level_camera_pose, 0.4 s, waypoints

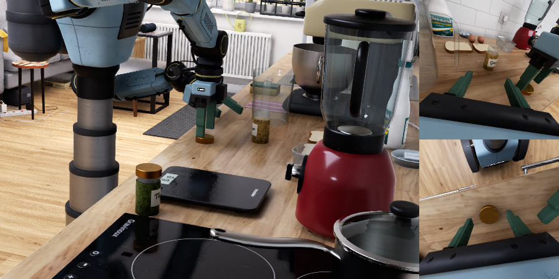R 18 423 1529, 1 100 -1, 28 1 96, 73. L 75 406 1651, 66 26 -71, -73 -1 -69, 72. Camera 1368, 2 28 96, 100 -7 0
R504606632501600499528501596073 L519601663566526429427499431072

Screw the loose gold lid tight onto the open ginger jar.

R504610633501600499528500596073
